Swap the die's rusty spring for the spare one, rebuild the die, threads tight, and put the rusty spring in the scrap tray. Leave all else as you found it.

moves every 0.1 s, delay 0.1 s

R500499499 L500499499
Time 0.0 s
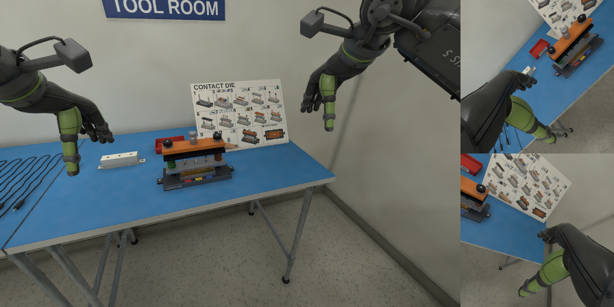C531 R549536357499600501494499600096t515488623i521606624m504606625r487607622l472604602e602529292 L434545331500600501506501400096t515512623i521394624m504394625r487393622l472396602e380533268

B503499502
B511497506
B523495512
B535493518
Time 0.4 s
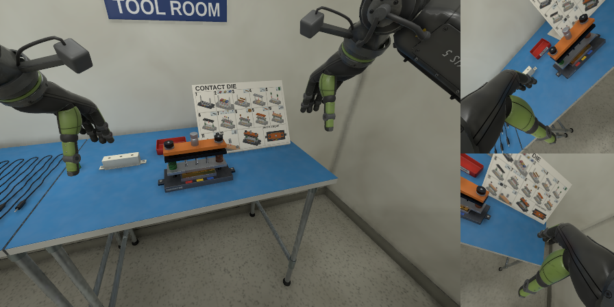C530 R549536357499600501494499600096t515488623i521606624m504606625r487607622l472604602e602529292 L434545332500600501506501400096t515512623i521394624m504394625r487393622l472396602e380534269

B544492524
B551490527
B556489530
B558489531
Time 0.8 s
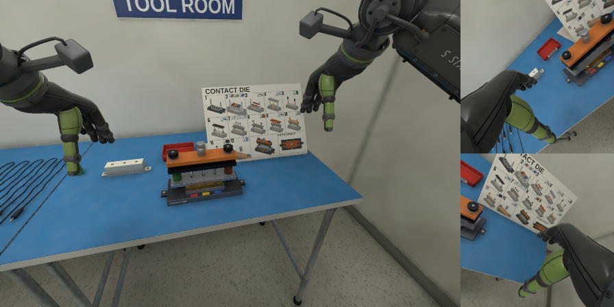C531 R549536357499600501494499600096t515488623i521606624m504606625r487607622l472604602e602529293 L434545331500600501506501400096t515512623i521394624m504394625r487393622l472396602e380534268

B558489532
B555489530
B551490528
B544491524
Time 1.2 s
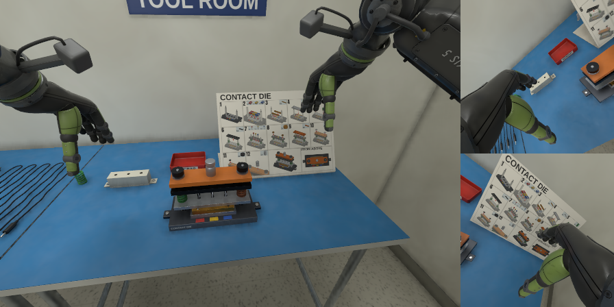C531 R549536357499600500494500600096t515488623i521606624m504606625r487607622l472604602e602529292 L434545331500600500506500400096t515512623i521394624m504394625r487393622l472396602e380533267

B536493519
B525495513
B514497508
hold
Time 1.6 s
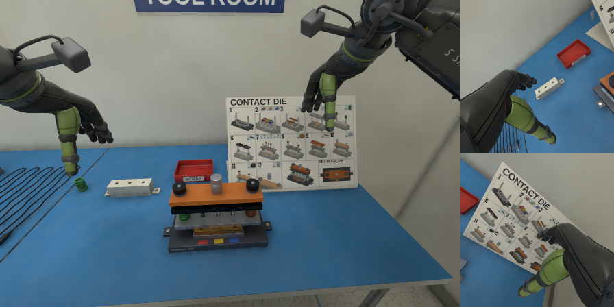C531 R549536356499600500494500600096t515488623i521606624m504606625r487607622l472604602e602529290 L434545331500600500506500400096t515512623i521394624m504394625r487393622l472396602e380533266

hold
hold
hold
hold
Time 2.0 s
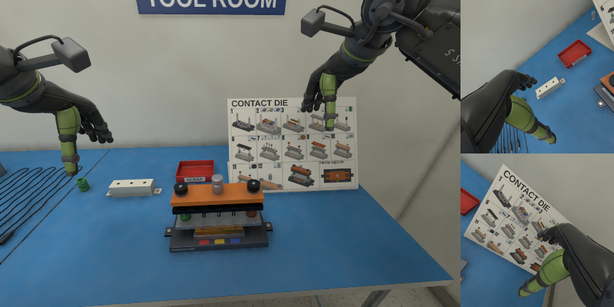C530 R549536357499600501494499600096t515488623i521606624m504606625r487607622l472604602e602529293 L434545331500600501506501400096t515512623i521394624m504394625r487393622l472396602e380533268

hold
hold
hold
hold
